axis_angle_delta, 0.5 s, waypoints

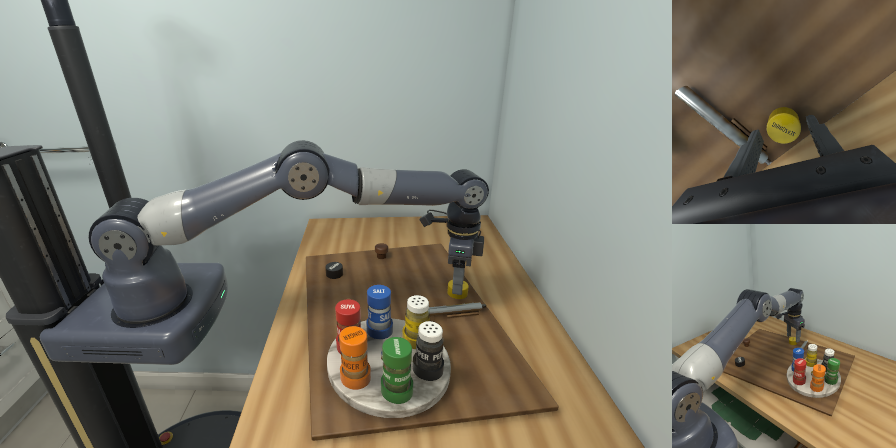R 733 130 49, 1 0 -100, 26 97 0, 61. Base. Camera 550 -625 556, -11 90 -43, 99 9 -6

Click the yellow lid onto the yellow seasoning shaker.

position: 0.0 0.0 -2.0; rotation: 0.47 -0.83 0.30 0.1
base: 0.0 0.0 0.0
